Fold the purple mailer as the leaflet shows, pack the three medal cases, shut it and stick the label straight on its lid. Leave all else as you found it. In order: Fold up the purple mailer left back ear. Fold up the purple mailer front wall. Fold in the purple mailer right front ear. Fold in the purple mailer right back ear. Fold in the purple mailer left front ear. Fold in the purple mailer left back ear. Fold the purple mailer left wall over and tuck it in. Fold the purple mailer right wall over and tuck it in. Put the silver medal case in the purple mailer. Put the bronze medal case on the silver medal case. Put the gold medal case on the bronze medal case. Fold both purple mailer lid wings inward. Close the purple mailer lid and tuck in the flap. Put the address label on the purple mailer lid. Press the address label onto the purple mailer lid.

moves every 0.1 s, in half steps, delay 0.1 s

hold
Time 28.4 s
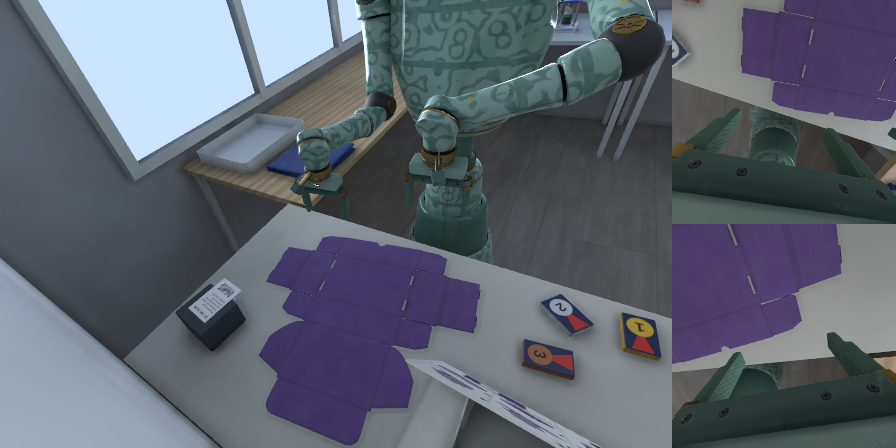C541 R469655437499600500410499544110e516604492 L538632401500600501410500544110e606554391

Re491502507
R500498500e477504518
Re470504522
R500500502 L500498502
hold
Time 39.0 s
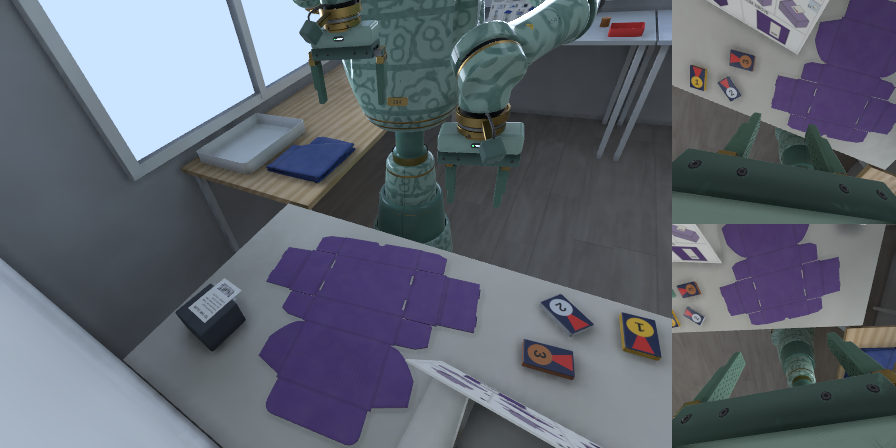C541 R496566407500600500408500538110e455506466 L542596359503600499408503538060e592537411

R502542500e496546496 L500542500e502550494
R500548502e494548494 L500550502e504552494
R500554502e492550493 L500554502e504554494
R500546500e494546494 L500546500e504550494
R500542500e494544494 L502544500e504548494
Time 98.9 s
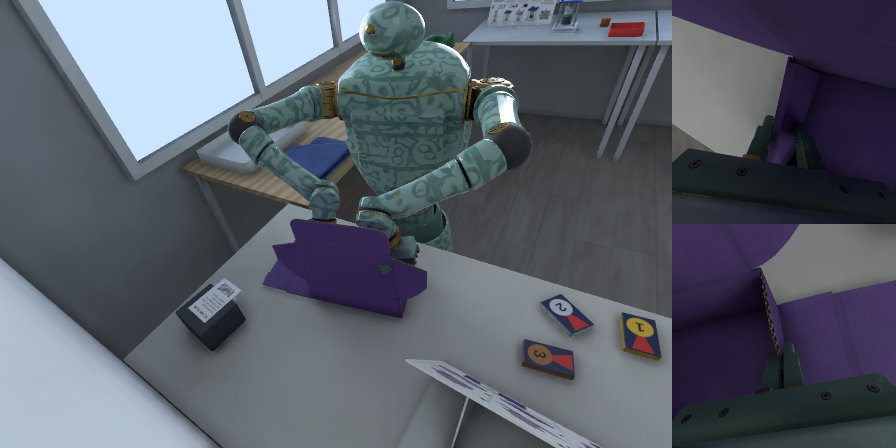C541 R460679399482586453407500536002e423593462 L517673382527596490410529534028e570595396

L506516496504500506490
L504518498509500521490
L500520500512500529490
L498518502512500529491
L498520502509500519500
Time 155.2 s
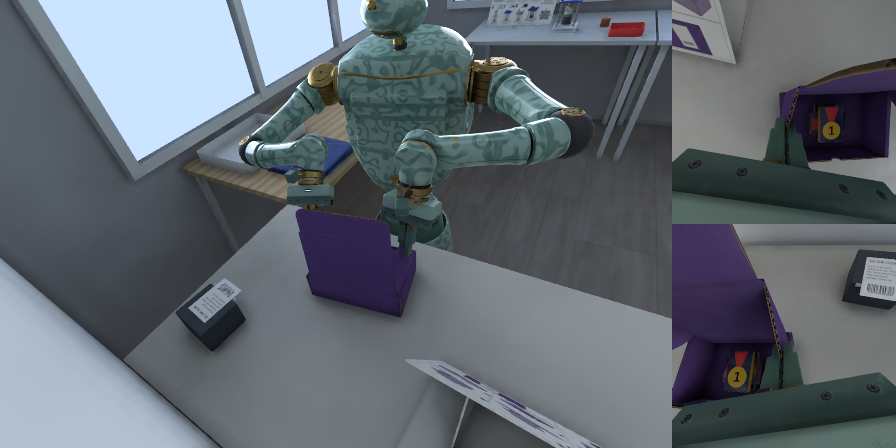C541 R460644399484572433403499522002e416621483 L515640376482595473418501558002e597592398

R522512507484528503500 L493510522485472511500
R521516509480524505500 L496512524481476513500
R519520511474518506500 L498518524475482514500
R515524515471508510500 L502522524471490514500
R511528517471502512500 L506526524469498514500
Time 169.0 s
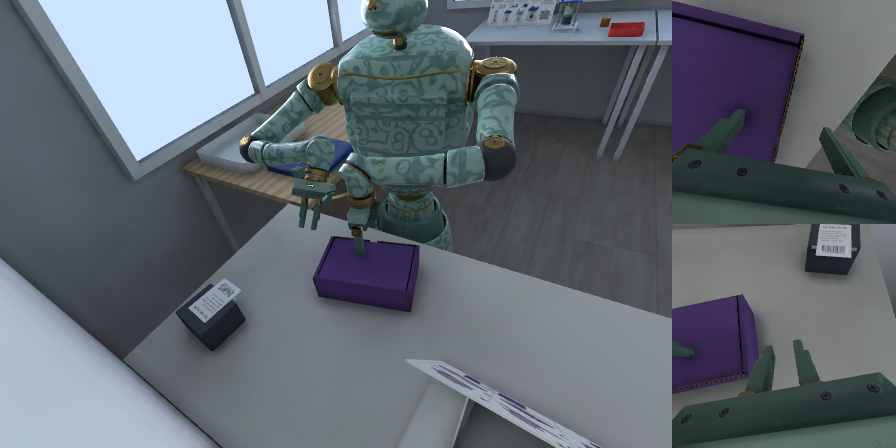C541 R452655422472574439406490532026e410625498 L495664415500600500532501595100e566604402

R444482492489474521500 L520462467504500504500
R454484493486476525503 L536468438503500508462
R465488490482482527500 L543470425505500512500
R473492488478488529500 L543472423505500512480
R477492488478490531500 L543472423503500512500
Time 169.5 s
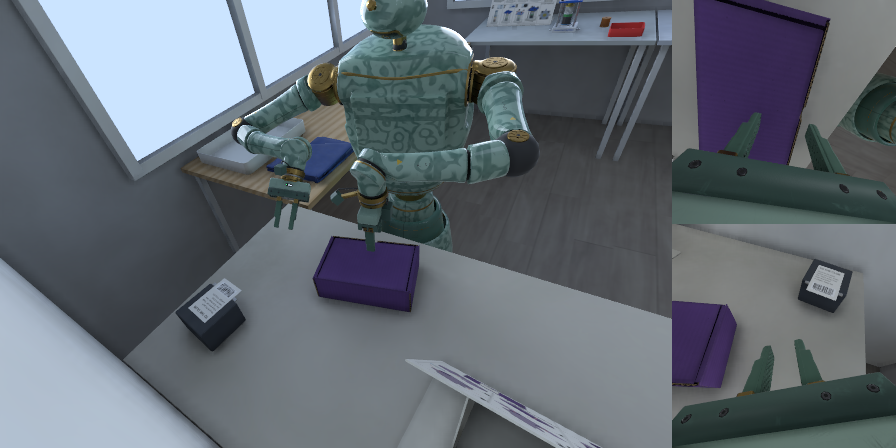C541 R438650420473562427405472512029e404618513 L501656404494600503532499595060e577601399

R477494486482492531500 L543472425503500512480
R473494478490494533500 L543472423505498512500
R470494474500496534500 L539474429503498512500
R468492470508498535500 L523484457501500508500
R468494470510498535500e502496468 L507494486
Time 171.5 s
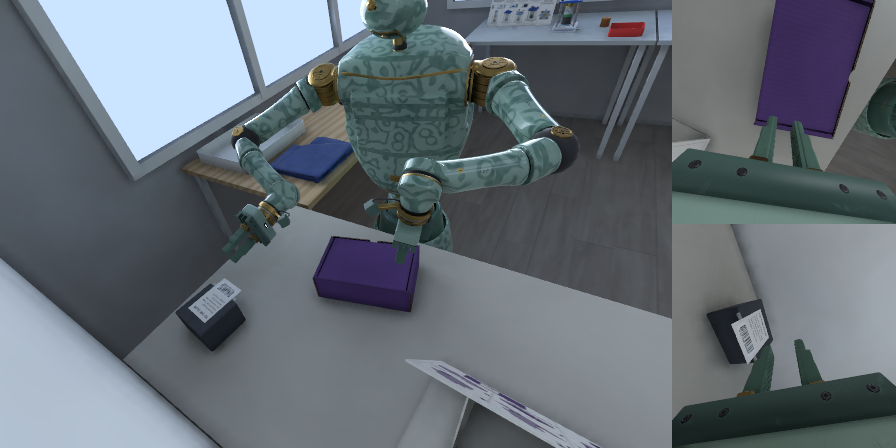C541 R408644392438521424487402483029e408617495 L514648380481598508532499595020e593601398

R500566500487502509500
R500580500487502511500
R496574496487502509491
R482554477487500509500e528526474
R467530460491500507500e525508464
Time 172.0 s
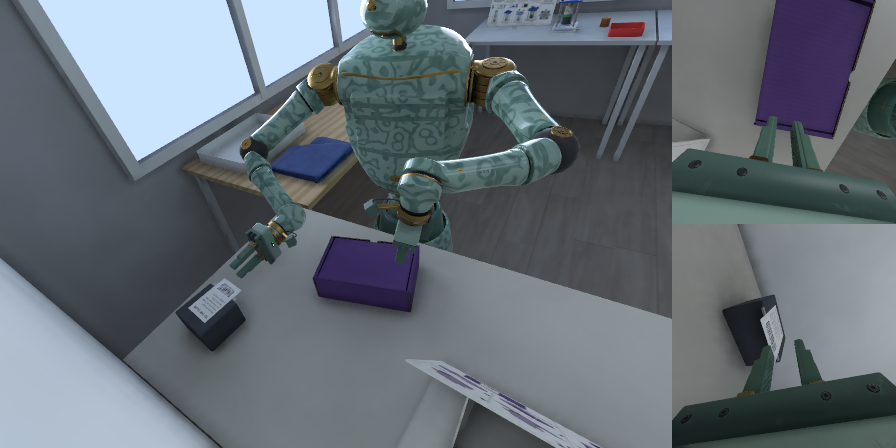C541 R407660391436509424494400493024e413627493 L514648380481598508532499595020e593601398

R474510470496500504500
R493502491
hold
R500496502500500500480
R500498500
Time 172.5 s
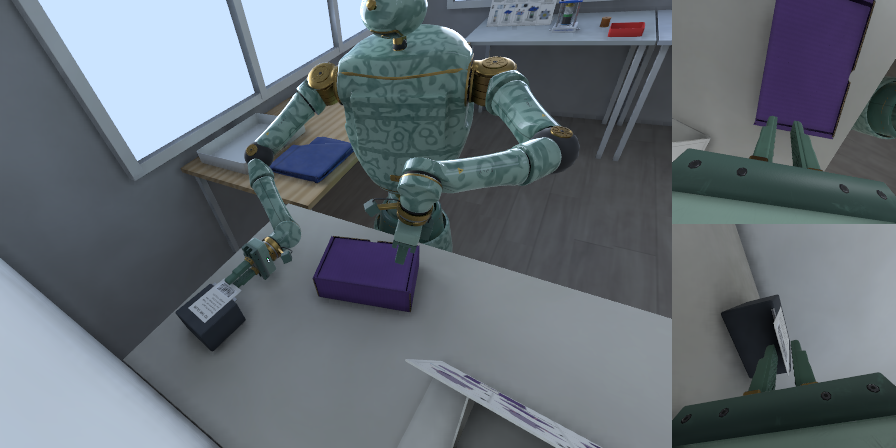C541 R403664386436504424498400497020e417628488 L514648380481598508532499595020e593601398

hold
hold
hold
R504492502
R506480506
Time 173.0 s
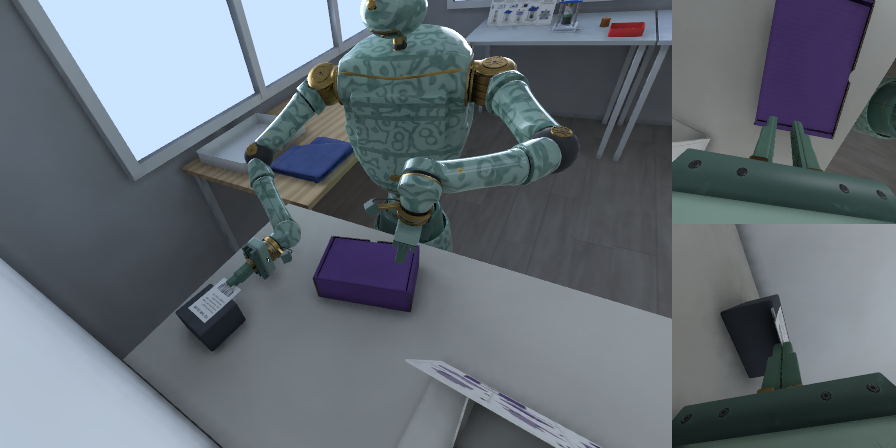C541 R403664386435504424498400497000e417628488 L514648380481598508532499595020e593601398

R507464509500500498500
R505446508502500496500
R502434504508500495500
R500428500511500493500e476456506
R498424498511500491500e476450504
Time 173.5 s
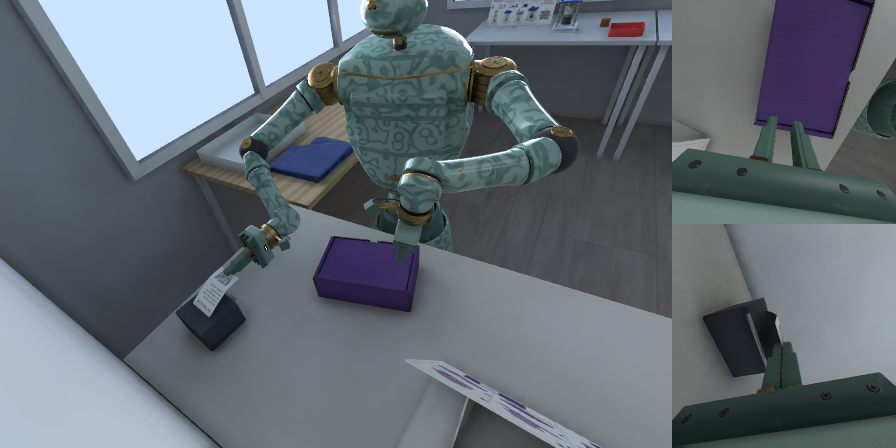C541 R404653387436508424495400494000e412624491 L514648380481598508532499595020e593601398

R498430498511500491500
R500456498506500494500
R500484500
hold
R500498500500500500500
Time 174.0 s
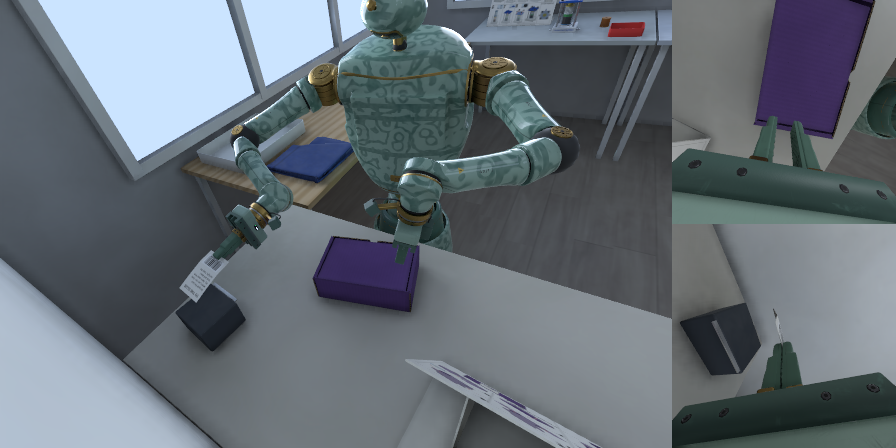C541 R404639387436517425489402486000e409615492 L514648380481598508532499595020e593601398

hold
R508500505500498500500
R543504515500494500500
R580508528500488500500
R598508533502486500500
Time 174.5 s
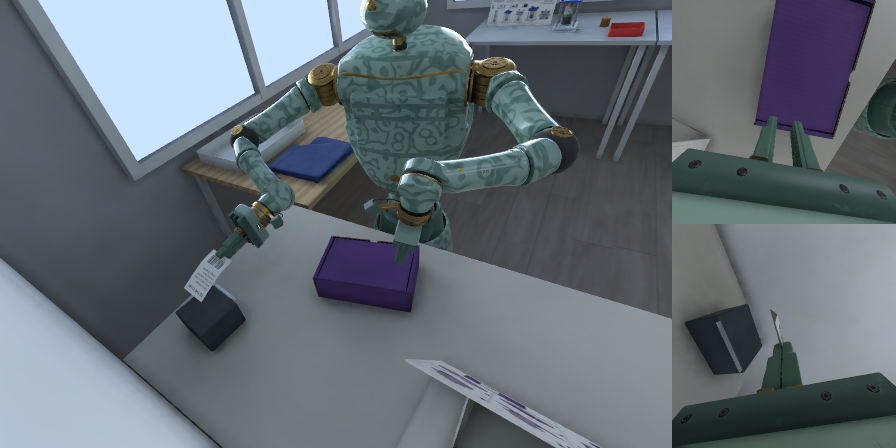C541 R408639388438518424489402486000e409616492 L513648380481598508532499595020e593601398

R602510533502486500500e508518497
R602510531500486500500
R602510531500486498500
R602510531502486498500
R602510533502484500500e523530484
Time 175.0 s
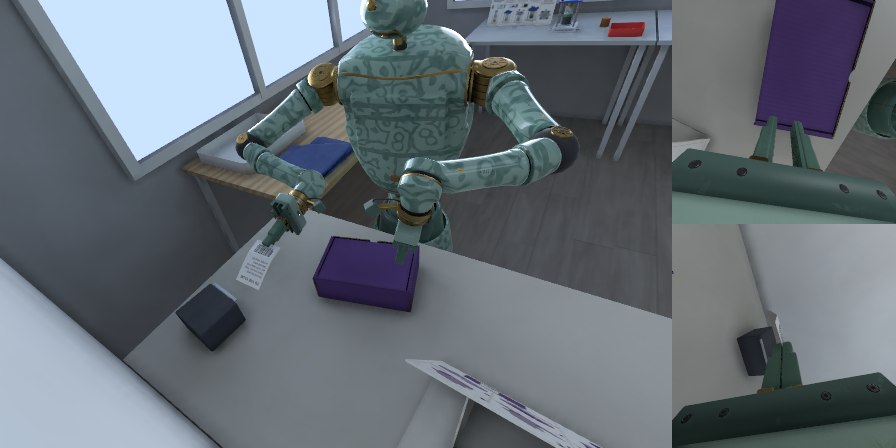C541 R435642396449519416490402483000e411622492 L514648380481598508532499595020e593601398

R602510533500484500500e527532480
R602510533500486500500e534538478
R600510531500486500500e540542479
R600508531500486500500e546542477
R602510527502486498500e554544474
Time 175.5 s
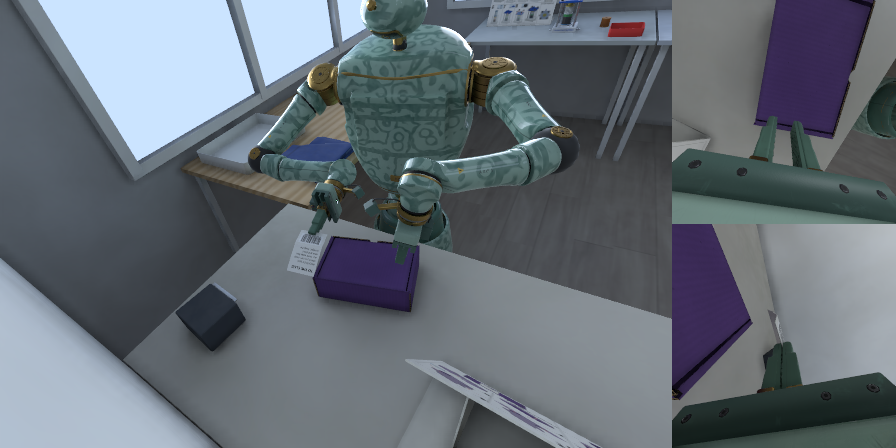C541 R463645405462520410493402481000e420632486 L514648380481598508532499595020e593601398

R599516517502488498500e562546470
R592526498500494500500e570542467
R579532483e570534469
R547522487e543518481
R514508497
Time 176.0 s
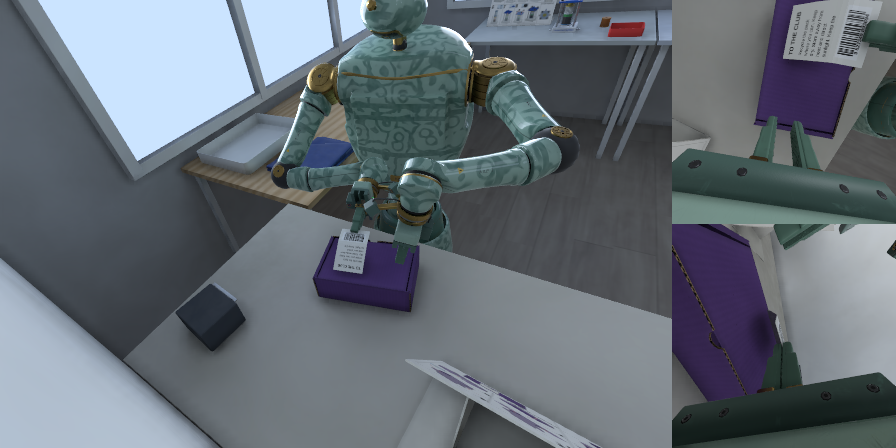C541 R489651406469521407494402480000e438644478 L514648380481598508532499595020e593601398

hold
hold
R500518498 L463510513
R500534496500498500500 L424520527500498500500
R498530498 L408524532
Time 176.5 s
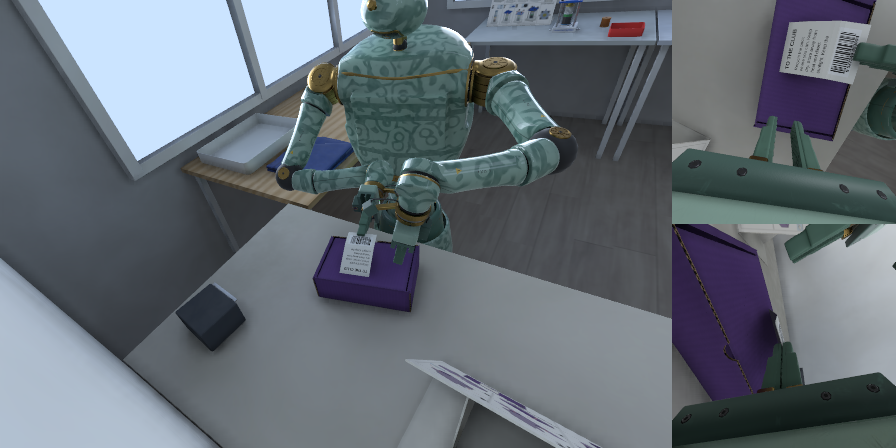C541 R492654406469521407494402480000e439645477 L510649381480598508532499595020e590602398

R498518500 L410528530498498500500
R502514500 L420542527
R502512500 L434556524
L461554513
R500502502 L488542505
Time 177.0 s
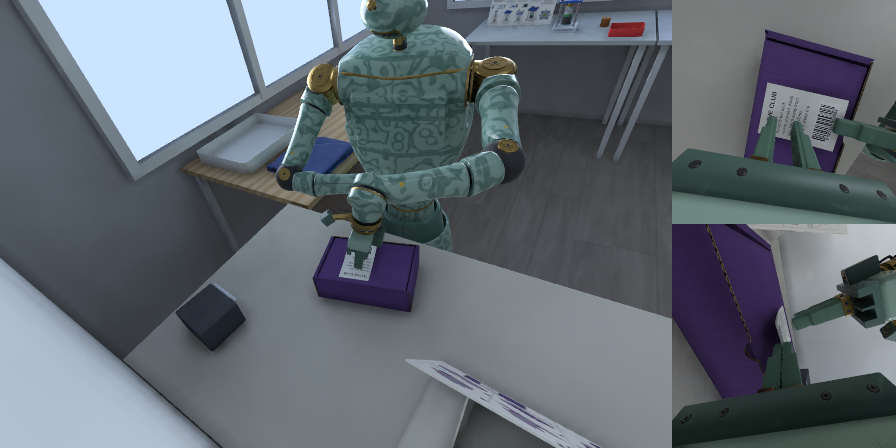C541 R491660405470521407494402480000e439646478 L488659389481598507531499595020e569607402

L500522502
R500494500498500500512
R500490500
R502490502
R502492502500500500500
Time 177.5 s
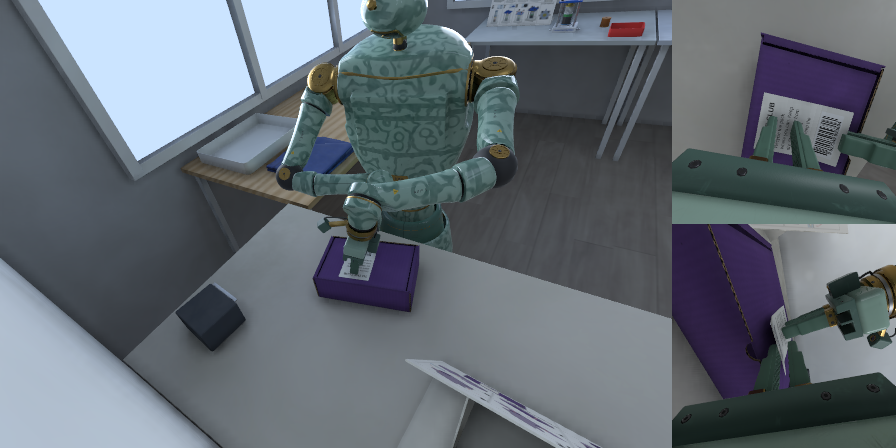C541 R491660405470521407494402480012e439645478 L486663390480598507531500595020e568609402

hold
hold
R500500502
R503498512
R504498522e502506506
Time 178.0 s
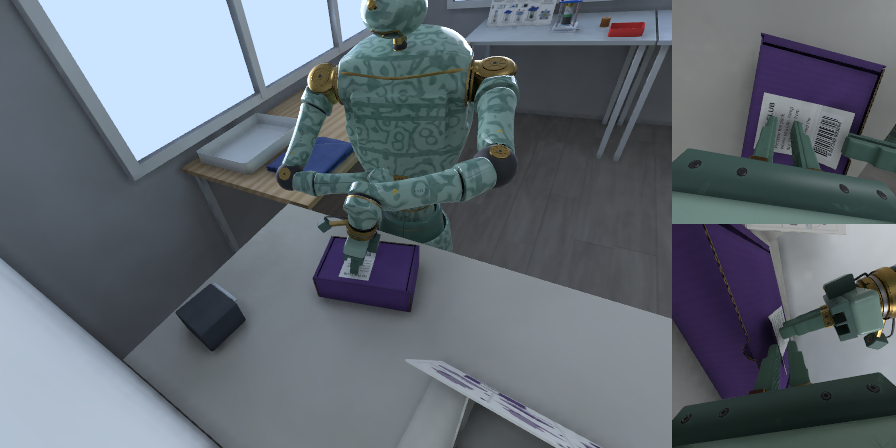C541 R491659406470521407494402480012e439646478 L486663390480598506531500595020e568609402

R506498526
R504496524500498500500
R491492515506486498500
R475488508510472499500 L500512502
R464486506512466499500 L502498506
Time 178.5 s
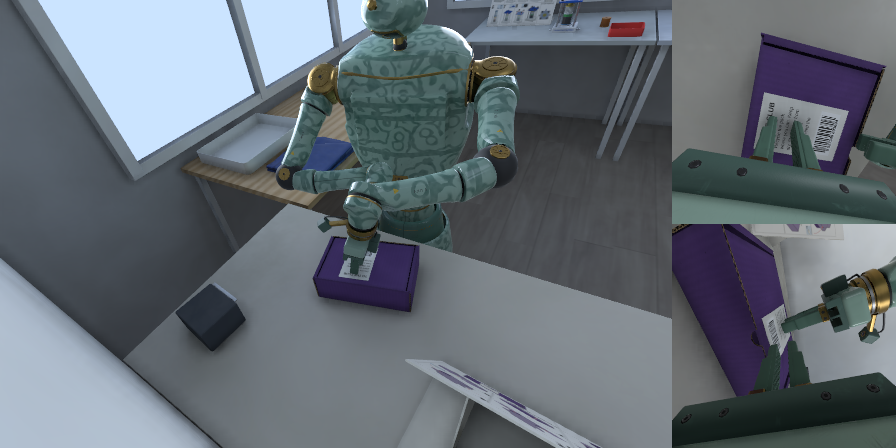C541 R492658412474523406494403478012e436645481 L486663390480598506531500595020e568609402

R456484503514466499509 L505486518
R438480502514472499500e405386536 L516484553502500500500
R416474498512480499509e412384556 L526494582
R404474495512486501500e427396573 L520514563
R400474495514488501509e442408582 L508526527
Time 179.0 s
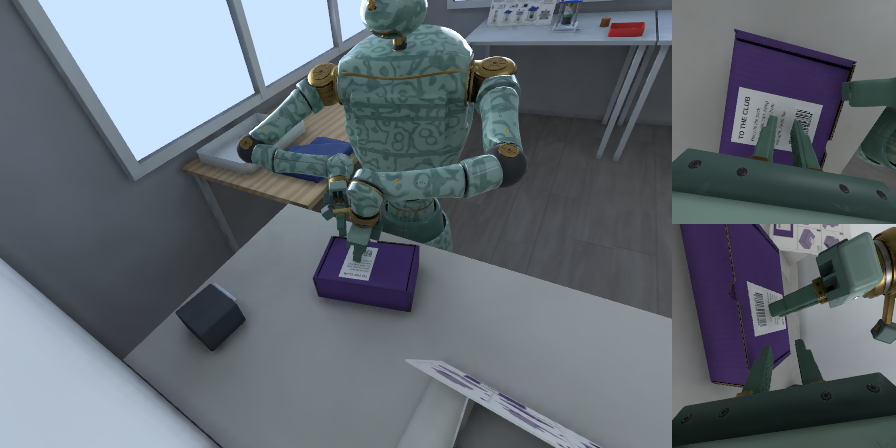C541 R476653412500534406501406466030e411618490 L490661400480598506530500595020e573608401

R400474495514488501500e456418585 L502520506
R408476496512490501500e471434578
R446486496506494498500e487464545
R484494499e497488514
Re500498500
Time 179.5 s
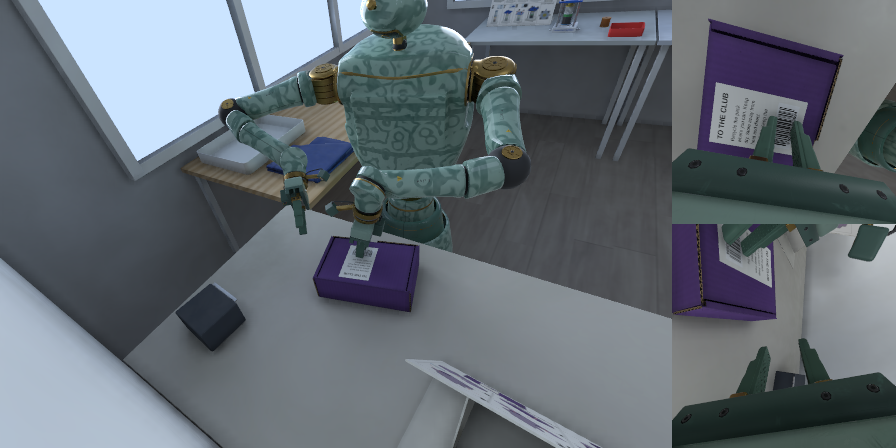C541 R453647412508543410505410457039e401599509 L490663403480598506530500595020e574610401

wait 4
R500500498
hold
hold
hold
R458488501508498503510 L514472499
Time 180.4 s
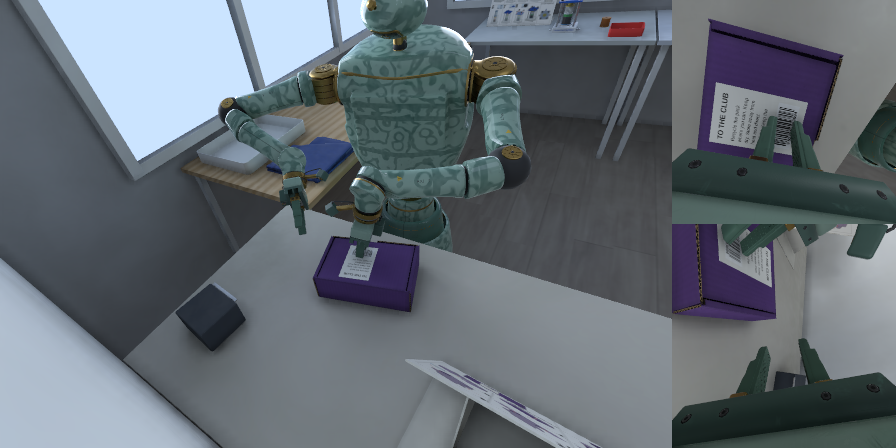C541 R452647411508544410504410457039e400599509 L490663403480598506530500595020e574610401

R414474502516498503521 L528436494502500498507
R401462505518498503500 L551434485
R409462506518500503500 L576454479500500500513
R448476502512500501500 L588470474
L592476472502500500507
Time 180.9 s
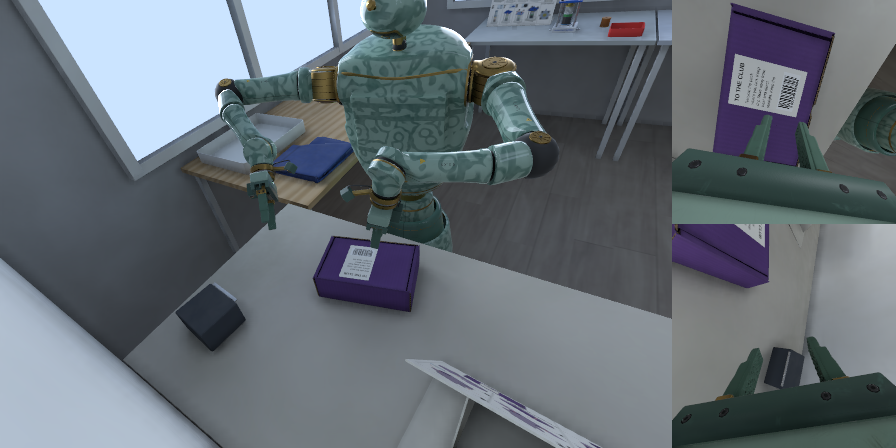C541 R431639412508555417507417445060e399588520 L504651399480598506530500595033e585603398

R498500500 L590476474
L592476474500500498507
L592476474
L592476474502500500506
L592476474502500500500
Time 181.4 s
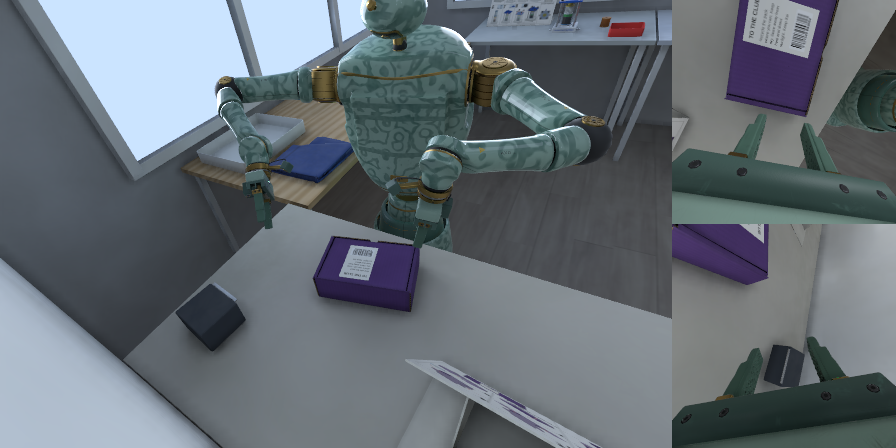C541 R431639412509556418507417444060e400586521 L529645392480598507530500595053e608599400

L592476474500502498507
L590476474
L584478476
L553486484
L518496495
